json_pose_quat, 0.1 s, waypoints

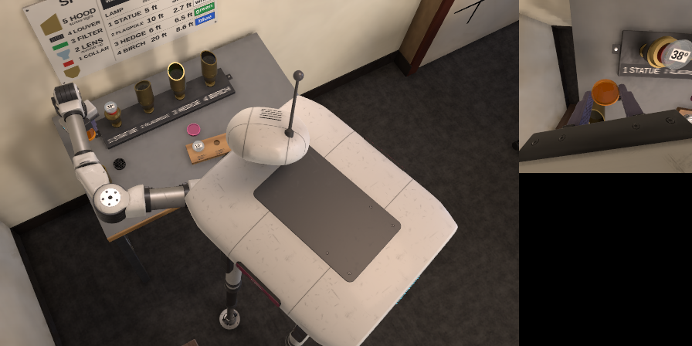R 778 176 146, 0 0 -100, -2 -100 0, 47. Base. Camera -163 439 1719, 25 -32 -91, -72 -69 5
{"arm": {"position": [0.778, 0.176, 0.146], "rotation": [0.001, 1.000, -0.010, -0.002], "gripper": 0.047}, "base": [0.000, 0.000, 0.000]}

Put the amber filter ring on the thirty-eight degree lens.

{"arm": {"position": [0.786, 0.150, 0.159], "rotation": [0.000, 0.999, -0.034, -0.004], "gripper": 0.042}, "base": [0.000, 0.000, -0.001]}
